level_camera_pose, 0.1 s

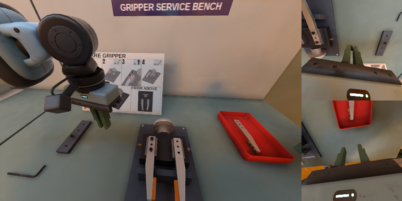R 358 220 129, 1 100 -1, 100 -1 0, 36. L -134 229 212, 0 100 0, -95 0 30, 9. Base. Head 0 35. Camera 373, 0 57 82, 100 0 0
R590555282501600499600499500036 L467557303500600500405500530009 B500500500 E500500

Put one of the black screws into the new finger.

L479557302501600500400501502000
